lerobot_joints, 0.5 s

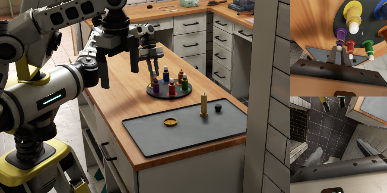R joints 152 -6 -131 51 -18 105 -137, 403 4 432, 0 0 -100, 0 100 0, 110. L joints 74 127 -101 51 140 -93 -118, 5 690 106, 40 -30 -87, 60 80 0, 16. Torso joints 388. Base. Camera 1071 -748 848, -56 71 -43, 80 60 -5
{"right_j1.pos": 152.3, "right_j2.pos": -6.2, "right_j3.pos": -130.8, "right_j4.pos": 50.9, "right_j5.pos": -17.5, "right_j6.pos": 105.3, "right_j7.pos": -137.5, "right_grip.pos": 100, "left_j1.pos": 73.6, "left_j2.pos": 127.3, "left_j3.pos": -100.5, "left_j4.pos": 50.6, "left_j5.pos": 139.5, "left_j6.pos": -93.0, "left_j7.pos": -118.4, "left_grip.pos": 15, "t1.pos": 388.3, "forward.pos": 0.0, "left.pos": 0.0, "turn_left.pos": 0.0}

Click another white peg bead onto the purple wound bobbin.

{"right_j1.pos": 152.1, "right_j2.pos": -6.4, "right_j3.pos": -130.8, "right_j4.pos": 50.5, "right_j5.pos": -17.5, "right_j6.pos": 105.5, "right_j7.pos": -137.5, "right_grip.pos": 100, "left_j1.pos": 73.7, "left_j2.pos": 127.0, "left_j3.pos": -100.3, "left_j4.pos": 51.9, "left_j5.pos": 139.4, "left_j6.pos": -91.8, "left_j7.pos": -117.4, "left_grip.pos": 0, "t1.pos": 388.0, "forward.pos": 0.0, "left.pos": 0.0, "turn_left.pos": 0.0}
